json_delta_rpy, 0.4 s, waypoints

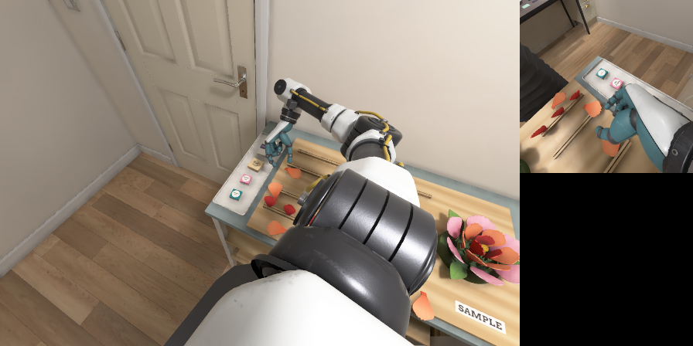R 271 -503 109, -60 35 -71, 74 57 -34, 24, tips 14 20 125, 15 74 125, 6 43 74, -10 40 66, -22 39 59. Base. Head -53 53. Camera 35 -66 691, 36 -48 -80, -80 -60 0

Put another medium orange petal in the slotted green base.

{"arm": {"position": {"x": -6.6, "y": 56.5, "z": -39.2}, "rotation": {"roll": 11.8, "pitch": -15.5, "yaw": 11.5}, "thumb": {"thumb_x": 0.1, "thumb_y": -0.1, "thumb_z": 0.0}, "index": {"index_x": -0.5, "index_y": 0.5, "index_z": -0.1}, "middle": {"middle_x": -0.1, "middle_y": -0.2, "middle_z": -0.5}, "ring": {"ring_x": 0.0, "ring_y": 0.2, "ring_z": 0.0}, "little": {"little_x": 0.5, "little_y": -0.2, "little_z": 0.0}}, "base": {"forward": 0.0, "left": -0.1, "turn_left": 0.0}}
